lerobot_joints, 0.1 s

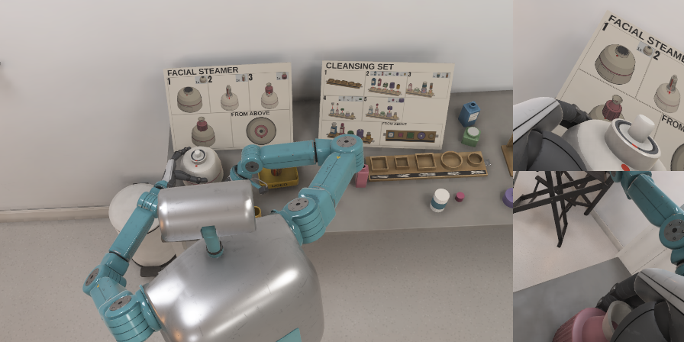R joints 69 62 -78 122 84 -50 -26, 394 -162 30, 0 0 -100, 18 98 0, 51, tips 15 13 125, 21 80 125, 4 79 125. L joints 55 11 -65 79 42 -18 80, 562 -147 82, -8 -94 -34, -100 9 -1, 96, tips 16 20 119, 22 -113 119, 5 -115 121. Torso joints 248. Base. Camera -472 162 1604, 49 -25 -83, -52 -85 -5
{"right_j1.pos": 69.1, "right_j2.pos": 61.7, "right_j3.pos": -78.4, "right_j4.pos": 122.4, "right_j5.pos": 84.3, "right_j6.pos": -50.1, "right_j7.pos": -25.8, "right_grip.pos": 54, "right_thumb_x.pos": 15.4, "right_thumb_y.pos": 12.7, "right_thumb_z.pos": 124.6, "right_index_x.pos": 21.4, "right_index_y.pos": 79.8, "right_index_z.pos": 125.3, "right_middle_x.pos": 3.5, "right_middle_y.pos": 78.5, "right_middle_z.pos": 125.1, "left_j1.pos": 55.4, "left_j2.pos": 11.0, "left_j3.pos": -65.1, "left_j4.pos": 79.0, "left_j5.pos": 41.8, "left_j6.pos": -17.9, "left_j7.pos": 80.2, "left_grip.pos": 100, "left_thumb_x.pos": 16.1, "left_thumb_y.pos": 19.8, "left_thumb_z.pos": 118.9, "left_index_x.pos": 22.0, "left_index_y.pos": -113.4, "left_index_z.pos": 119.5, "left_middle_x.pos": 4.9, "left_middle_y.pos": -115.4, "left_middle_z.pos": 121.1, "t1.pos": 247.7, "forward.pos": 0.0, "left.pos": 0.0, "turn_left.pos": 0.0}

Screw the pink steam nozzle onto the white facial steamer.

{"right_j1.pos": 69.3, "right_j2.pos": 61.8, "right_j3.pos": -78.2, "right_j4.pos": 122.6, "right_j5.pos": 84.5, "right_j6.pos": -50.3, "right_j7.pos": -25.7, "right_grip.pos": 38, "right_thumb_x.pos": 16.4, "right_thumb_y.pos": 39.7, "right_thumb_z.pos": 119.6, "right_index_x.pos": 20.4, "right_index_y.pos": 60.8, "right_index_z.pos": 122.3, "right_middle_x.pos": 4.5, "right_middle_y.pos": 68.5, "right_middle_z.pos": 123.1, "left_j1.pos": 55.5, "left_j2.pos": 10.8, "left_j3.pos": -65.4, "left_j4.pos": 78.7, "left_j5.pos": 42.0, "left_j6.pos": -17.9, "left_j7.pos": 80.2, "left_grip.pos": 100, "left_thumb_x.pos": 14.1, "left_thumb_y.pos": -10.4, "left_thumb_z.pos": 124.9, "left_index_x.pos": 20.5, "left_index_y.pos": -99.0, "left_index_z.pos": 124.0, "left_middle_x.pos": 4.8, "left_middle_y.pos": -97.4, "left_middle_z.pos": 124.1, "t1.pos": 247.5, "forward.pos": -0.1, "left.pos": -0.1, "turn_left.pos": 0.0}
